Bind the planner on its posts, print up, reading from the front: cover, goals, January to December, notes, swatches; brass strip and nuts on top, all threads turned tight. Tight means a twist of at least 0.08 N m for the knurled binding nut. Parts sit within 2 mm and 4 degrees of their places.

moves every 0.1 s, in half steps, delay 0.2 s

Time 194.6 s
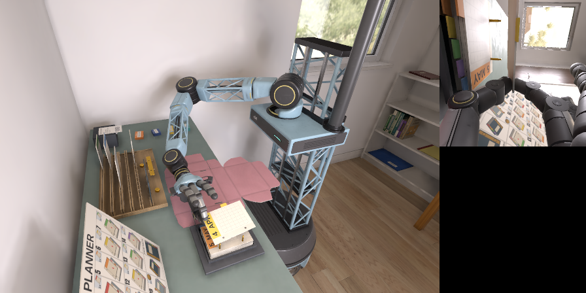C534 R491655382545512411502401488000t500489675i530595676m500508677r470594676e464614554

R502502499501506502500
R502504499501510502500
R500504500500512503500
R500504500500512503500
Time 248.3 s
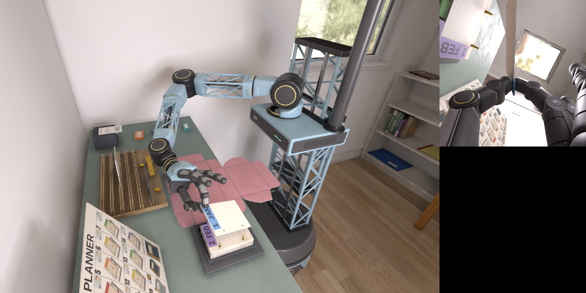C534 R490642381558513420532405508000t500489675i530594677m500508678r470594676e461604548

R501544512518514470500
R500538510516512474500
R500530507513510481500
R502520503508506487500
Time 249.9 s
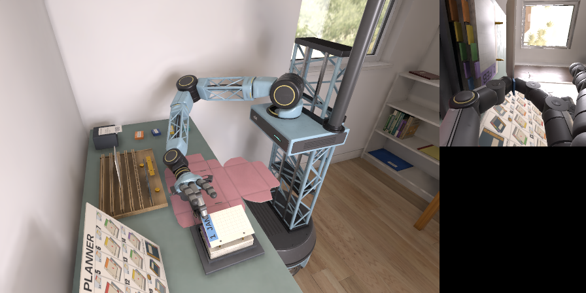C534 R491656384544511411502401489000t500489675i530594677m500508678r470594676e465613556

hold
hold
R500504500
R500508500499498498500
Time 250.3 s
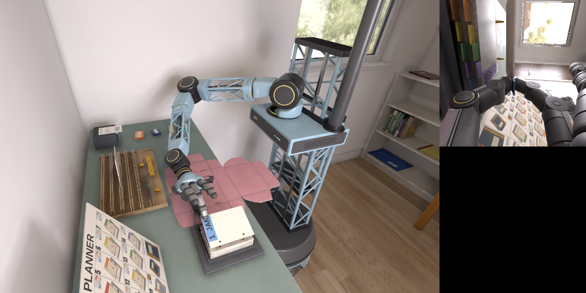C534 R491656384542511410502401489000t500489675i530594677m500508678r470594676e465614557

R502510499
R500510497
R500508497506500501500
R499504498511500505500
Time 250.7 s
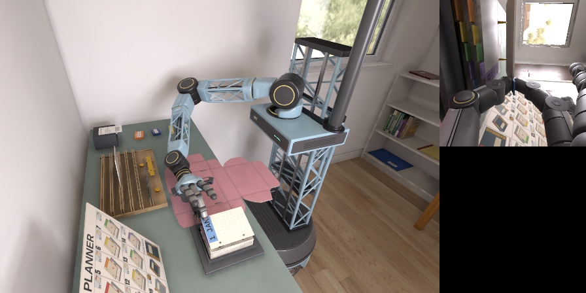C534 R491658384543510410501401490000t500489675i530594677m500508678r470594676e465615556

R502500499511500505500
R503500498
R502500499503500500500
R500500500503500500500
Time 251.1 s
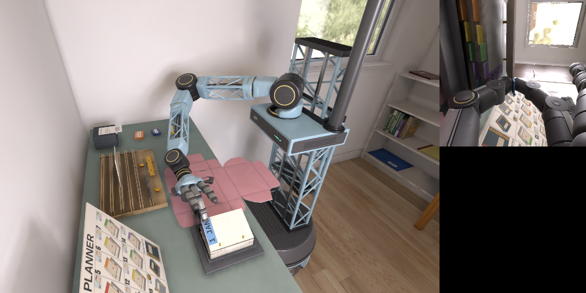C534 R491659384543516411504401484000t500489675i530594677m500508678r470594676e464609554

hold
hold
Rt500517492m500473485r500500501
Rt500512495i500499500m500480490r500499501
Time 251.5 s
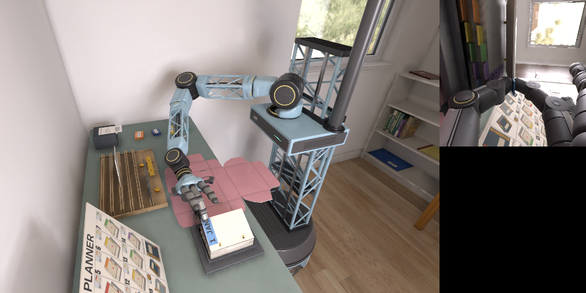C534 R491659384543518411504402482000t500489675i530594677m500508678r470594676e463607554

R504500502t500508496m500485493
R508500504t500506498m500489495
R516500506t500505498i500501500m500491496
R522500506t500504499i500503499m500493497r500503499
R521500505t500503499i500507497m500494498r500507497
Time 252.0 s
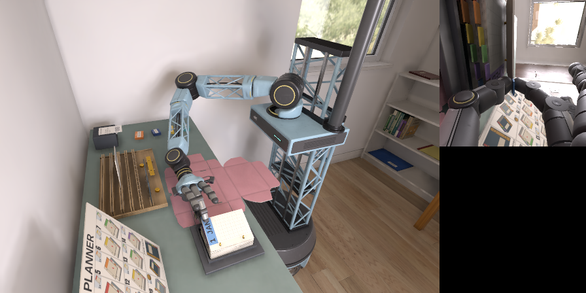C534 R492659384542518411504402482000t500488675i530594677m500509678r470594677e464608555

Rt500502499i500510495m500495498r500510495
Ri500511494m500496498r500511494
Rt500502499i500511494r500511494
Ri500506496m500498499r500506496
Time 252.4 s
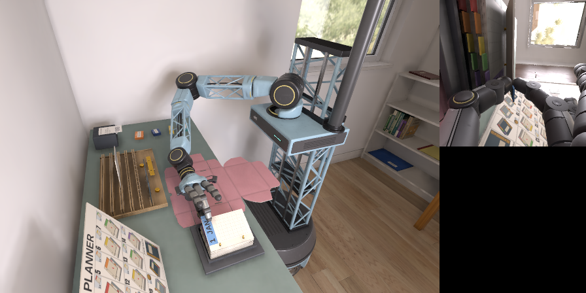C534 R494659385543518411504402482000t500487676i530604672m500509678r470604672e464608555

R503498500t500501500i500497501m500499500r500497501
R501496502t500499500i500493504m500500501r500493504
R501496504m500501500
R498496511t500499500
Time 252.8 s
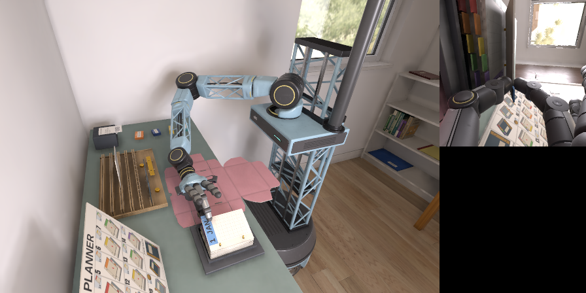C534 R494659385543518411504402482000t500487676i530606670m500510679r470606670e464608555

R489496530t500499500m500501499
R483494544501498502500t500497500m500503500
R482474540503492510500m500503500
R487450527504484516500i500501499r500501499
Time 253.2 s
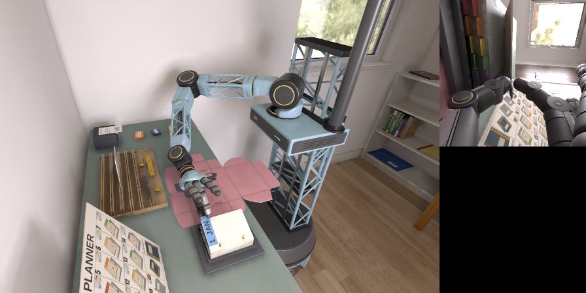C534 R493658389543518411504402482002t500486676i530603673m500511678r470603673e465607558

R490432517508478521500i500510494r500510494e493378483
R489424515509476526500t500501500i500515490r500516490e498370477
R481430518508474529500i500516489r500515489
R470440524507474527500i500511491r500511491
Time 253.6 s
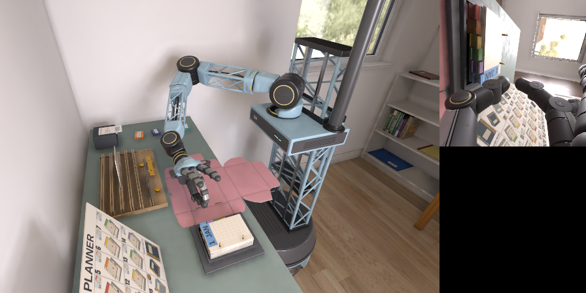C534 R490645396551529419522405479007t500483676i530611667m500514679r470612667e465582559

R459452532509474526500i500507494r500505496
R448462540509474526500i500503497r500507494
R440470543509474526500t500499500i500505496r500505496
R433478548509474526500r500503497
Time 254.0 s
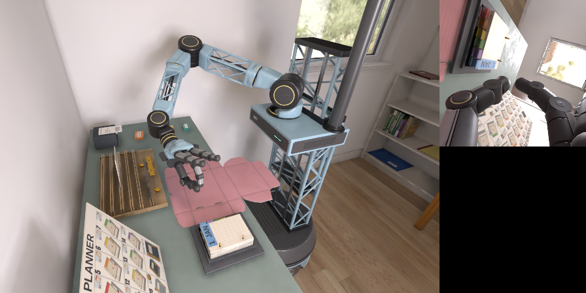C534 R482635403557545431544412480006t500484676i530620661m500514679r470622660e468560555

R430484553510474527500i500504496
R426486555510474527500r500502498
R426488555510474527500i500501499r500504496
R425488554510474527500
